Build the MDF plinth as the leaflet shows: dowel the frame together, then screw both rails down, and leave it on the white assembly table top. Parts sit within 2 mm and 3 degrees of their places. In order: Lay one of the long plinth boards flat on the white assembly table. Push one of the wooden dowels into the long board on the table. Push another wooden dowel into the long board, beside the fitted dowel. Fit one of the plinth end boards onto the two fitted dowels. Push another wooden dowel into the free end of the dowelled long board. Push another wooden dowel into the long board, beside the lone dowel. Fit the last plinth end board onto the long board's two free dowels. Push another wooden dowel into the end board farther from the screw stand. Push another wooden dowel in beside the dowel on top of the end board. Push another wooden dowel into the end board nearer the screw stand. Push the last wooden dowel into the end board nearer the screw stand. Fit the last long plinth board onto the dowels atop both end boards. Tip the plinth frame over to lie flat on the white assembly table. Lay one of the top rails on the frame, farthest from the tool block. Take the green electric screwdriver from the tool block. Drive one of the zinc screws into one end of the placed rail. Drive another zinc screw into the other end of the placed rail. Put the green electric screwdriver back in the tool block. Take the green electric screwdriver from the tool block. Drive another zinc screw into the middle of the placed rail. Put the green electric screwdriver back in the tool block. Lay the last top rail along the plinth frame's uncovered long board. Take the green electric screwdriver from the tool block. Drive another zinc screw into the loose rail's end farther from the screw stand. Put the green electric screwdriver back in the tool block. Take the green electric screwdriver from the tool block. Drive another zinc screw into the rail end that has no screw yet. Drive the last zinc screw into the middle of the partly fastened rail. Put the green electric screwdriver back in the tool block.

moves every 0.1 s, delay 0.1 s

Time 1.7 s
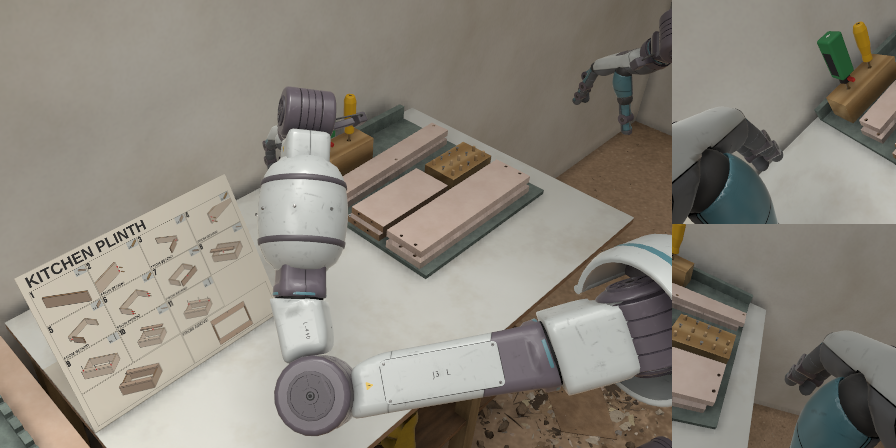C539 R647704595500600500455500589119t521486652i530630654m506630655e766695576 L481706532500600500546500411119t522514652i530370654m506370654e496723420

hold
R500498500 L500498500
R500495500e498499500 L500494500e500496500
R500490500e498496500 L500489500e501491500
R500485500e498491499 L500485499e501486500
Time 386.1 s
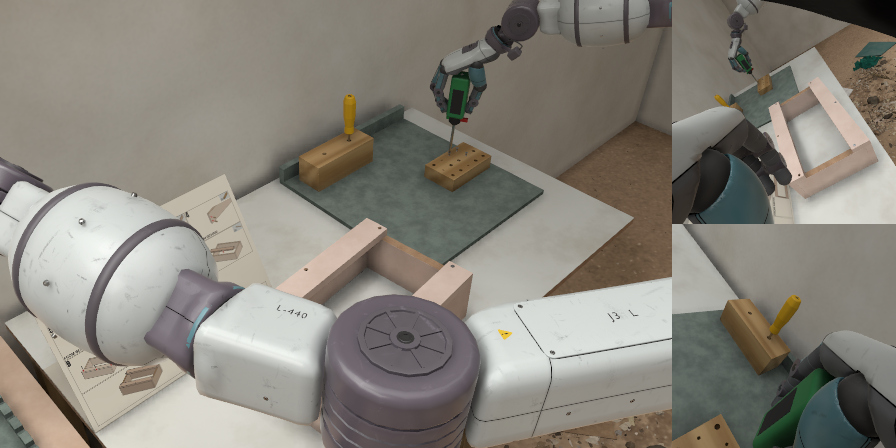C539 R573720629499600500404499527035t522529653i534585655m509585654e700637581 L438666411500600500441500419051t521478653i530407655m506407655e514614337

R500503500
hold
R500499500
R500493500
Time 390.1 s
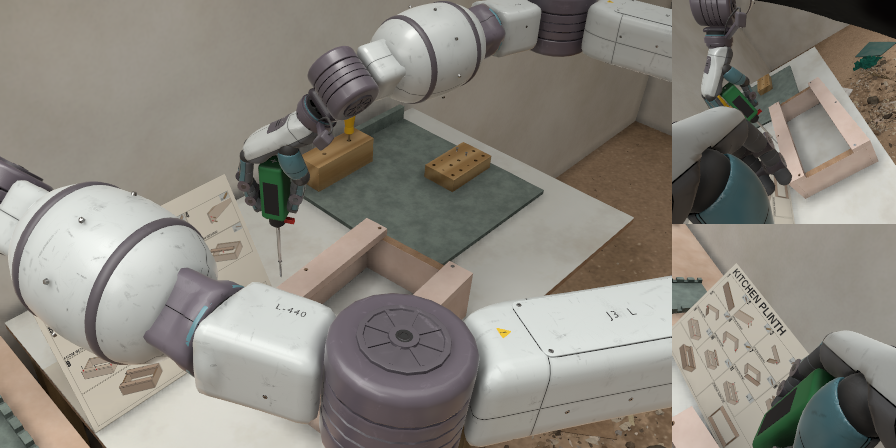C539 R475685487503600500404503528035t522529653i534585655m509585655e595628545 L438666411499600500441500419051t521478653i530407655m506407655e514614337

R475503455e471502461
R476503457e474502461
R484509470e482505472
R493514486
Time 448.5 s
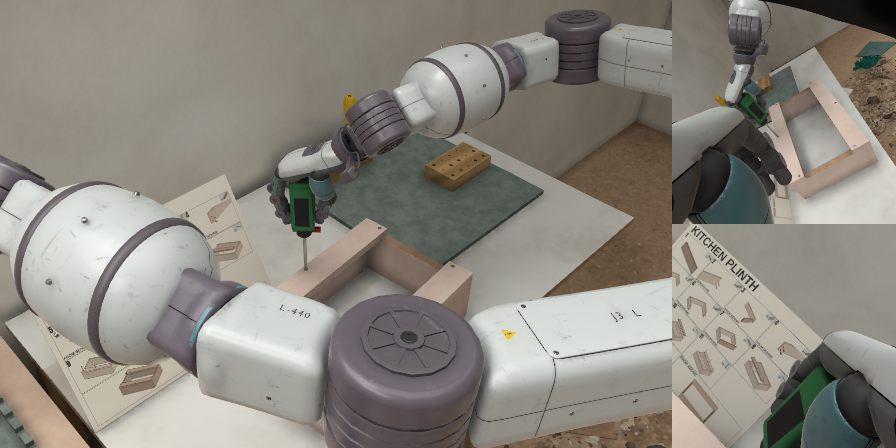C539 R487705503494600502409494542033t505532651i533580654m510589654e610647556 L439666411499600501441500419051t521478653i530407655m506407655e514614337

hold
hold
hold
hold
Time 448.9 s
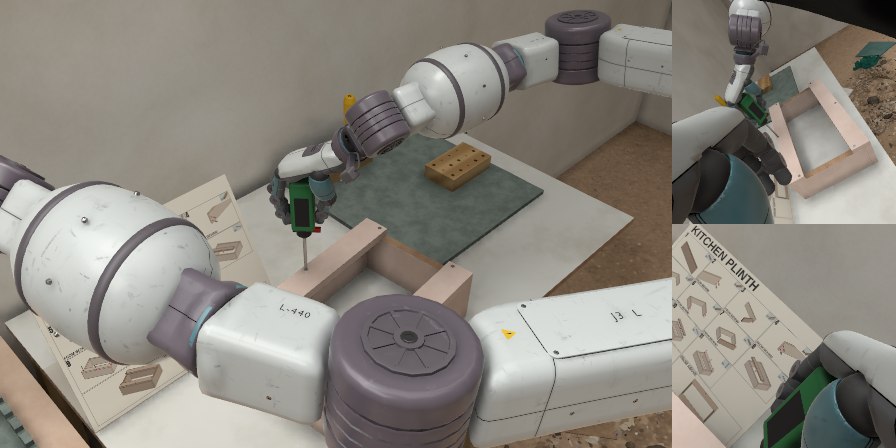C539 R486705503494600502409494542033t505532651i533580654m510589654e610647556 L439665411499600501441500419051t521478653i530407655m506407655e514614337

hold
hold
hold
hold
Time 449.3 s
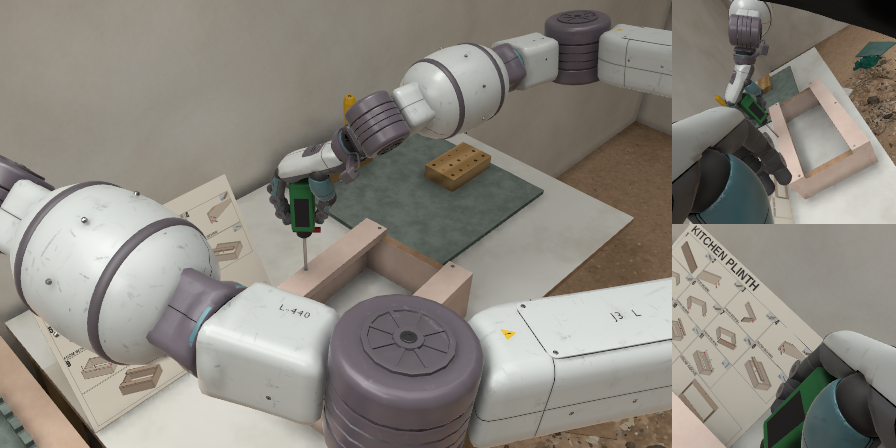C539 R486705503494600502409494542033t505532651i533580654m510589654e610647556 L439665411499600501441500419051t521478653i530407655m506407655e514614337

R500515502
hold
R500516502
hold
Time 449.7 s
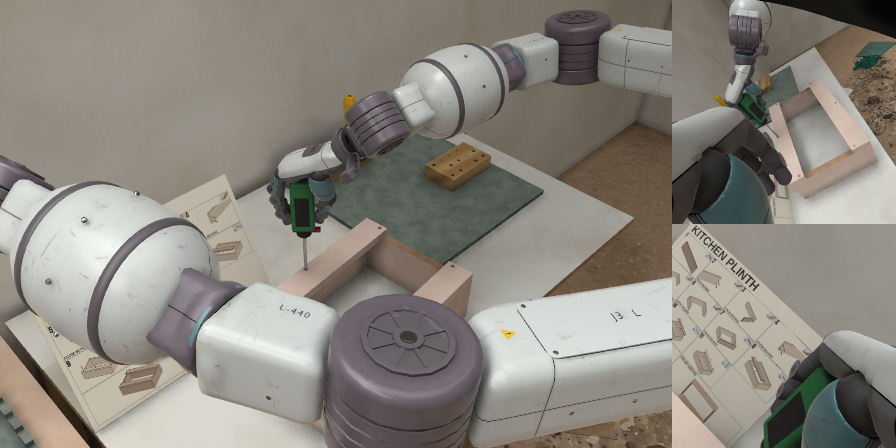C539 R486705503494600502409494541032t504532650i533580654m510589654e610647556 L439665411499600501441500419051t521478653i530407655m506407655e514614337

hold
hold
hold
R500509501
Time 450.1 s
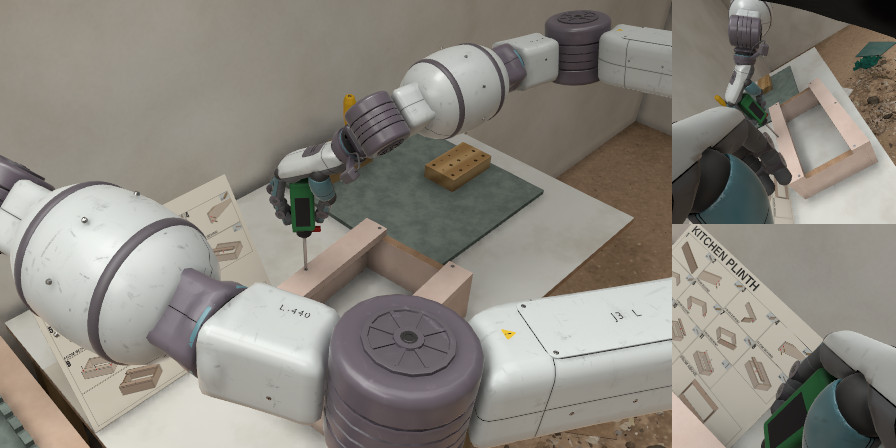C539 R486705503494600502409494541032t502532650i533579654m511590654e610648556 L439665411499600501441500419051t521478653i530407655m506407655e514614337

R500501500
R500492500
R502483498500503500500
R514480489500505500500t512541486i498480493m499478493e500490501
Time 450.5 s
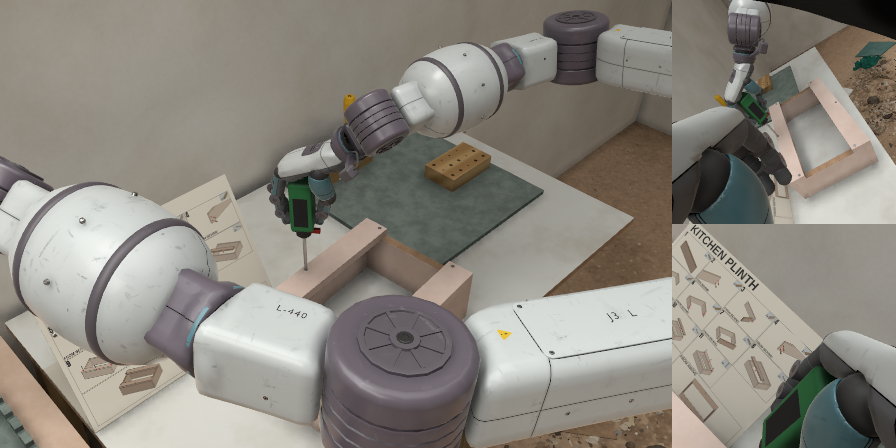C539 R487704503495600501410495542034t511531652i533582655m509588654e610647556 L438666411499600500441500419051t521478653i530407655m506407655e514614337

R528483478500507500500t507542485m499480493e501492502
R536489472501506500500e501497501
R538492470501505499500t506542485e500499500
R538492469500505498500e498499498
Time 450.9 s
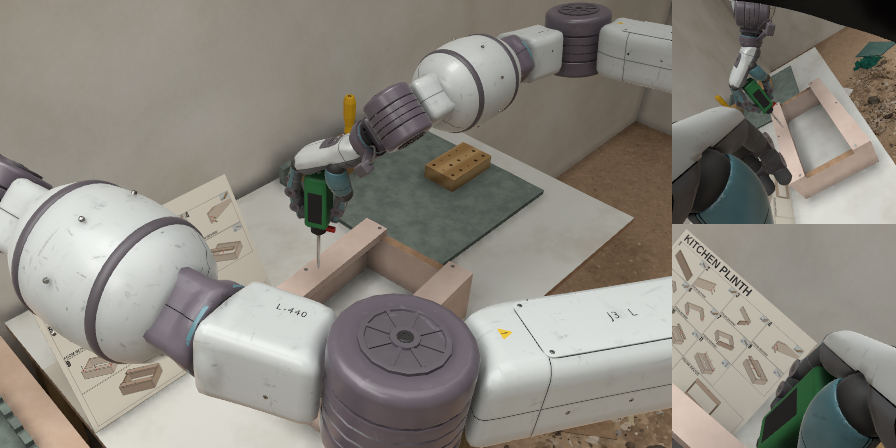C539 R496696495494600502413494549035t513530652i534583655m510588655e611644557 L438665411499600501441500419051t521478653i530407655m506407655e514614337

R538492469500506498500t506541485e495499496
R538492468501507499500e490500492
R538491467502509499500t506541485e485501487
R538495466501511499500e483505483
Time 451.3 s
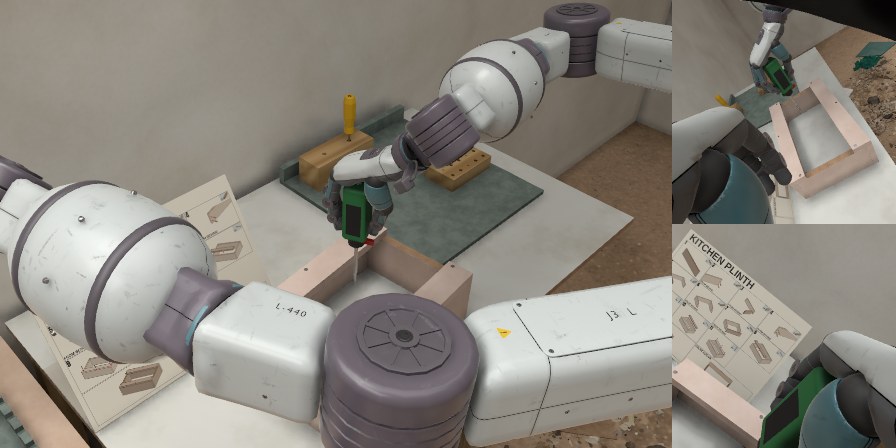C539 R512692482494600503418494557034t510531652i534582654m510588655e609644556 L438666412499600500441500419051t521478653i530407655m506407655e514614337

R537501466500511499500t507540486e481498483
R534510470500509499500e481487485
R528516476500507499500e482481487
R517518486500504499500t508539486m499478492e487480491
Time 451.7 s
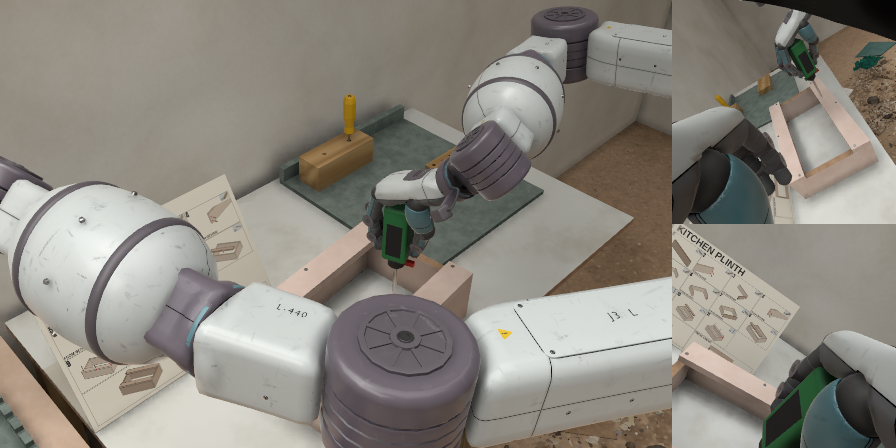C539 R528692468494600505428493569034t507531651i534581654m510589655e602643550 L438666411499600500441500419051t521478653i530407655m506407655e514614337

R507517495e493483496
R501510499e497489498
R500503500e499496499
Rt510539487i498484494e500499500
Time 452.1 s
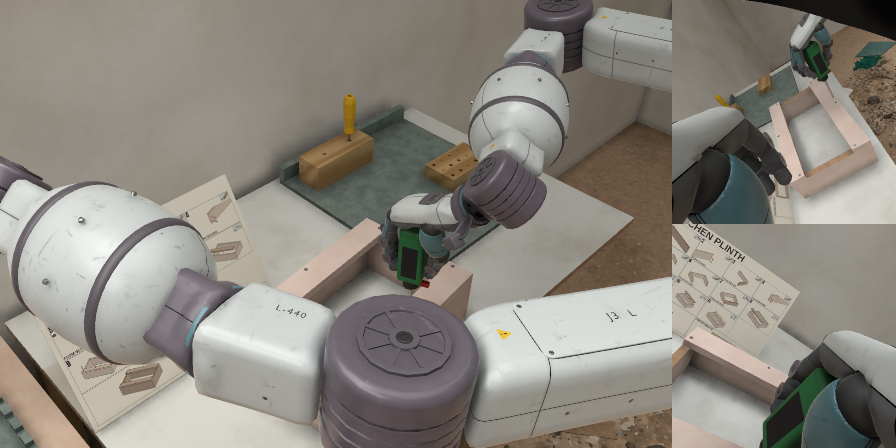C539 R532699464495600505430493571032t504531650i534580654m511589655e598636548 L438665411499600501441500419051t521478653i530407655m506407655e514614337

hold
R500500500
R501507501e499493500
R502512502e498487499
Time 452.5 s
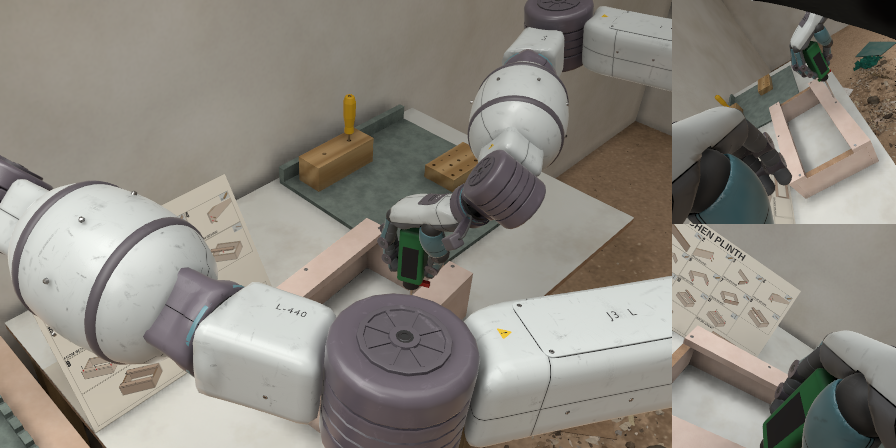C539 R532699464495600505430493571032t503532650i534579654m512589655e598636548 L438666411499600500441500419051t521478653i530407655m506407655e514614337

R502511501e498491499
R501508500e499499499
R500506500e499503499
R500505501e500502499
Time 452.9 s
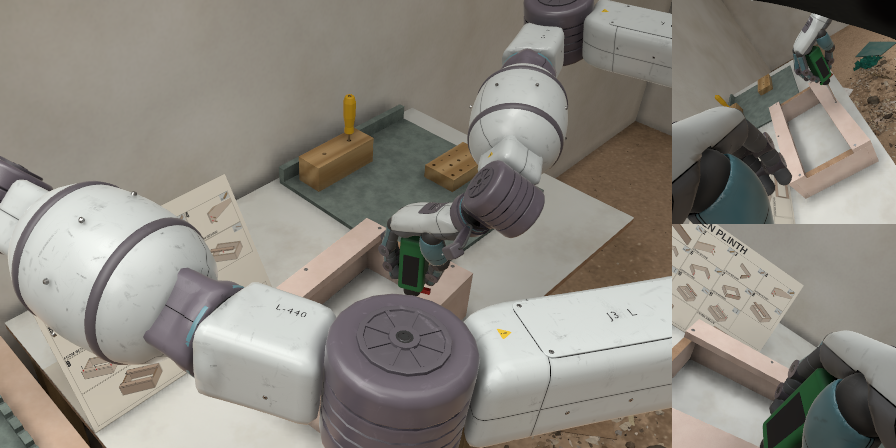C539 R533704465495600505430493571032t503532650i534579654m512589655e598633548 L438666411499600500441500419051t521478653i530407655m506407655e514614337

R501505500
R501506500
hold
R500504500
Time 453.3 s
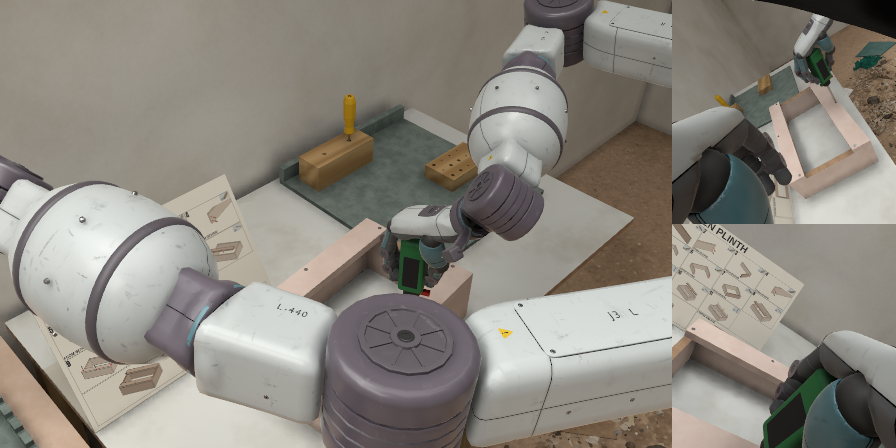C539 R533705465495600505430493571032t502532650i534579653m512589655e598633547 L439666411499600500441500419051t521478653i530407655m506407655e514614337

Rt516538489i497487496
hold
R501504500
R501507500
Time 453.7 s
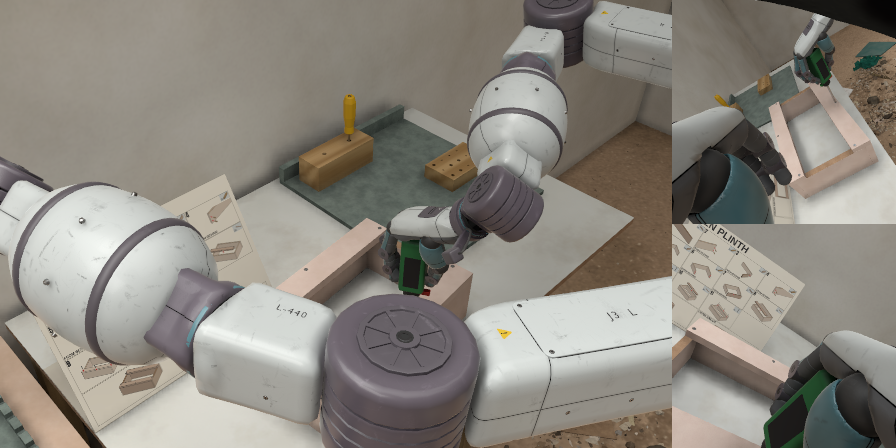C539 R533705465495600505430493571031t500533649i534578653m512589655e598633547 L438666411499600500441500419051t521478653i530407655m506407655e514614337

R500509501
R500510501t518538488i498486495m496476492
Rt525538489i498486495
R501511500
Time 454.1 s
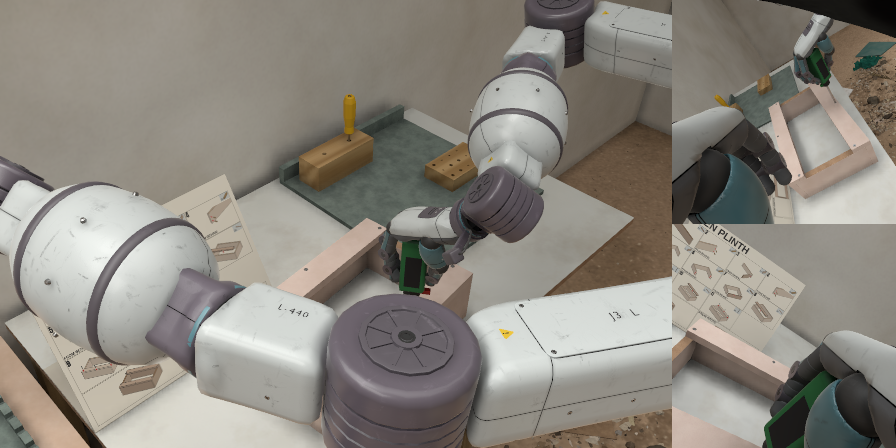C539 R532705465494600505430492571029t497533648i533576653m513589654e598633548 L439666411499600500441500419051t521478653i530407655m506407655e514614337

hold
hold
hold
hold
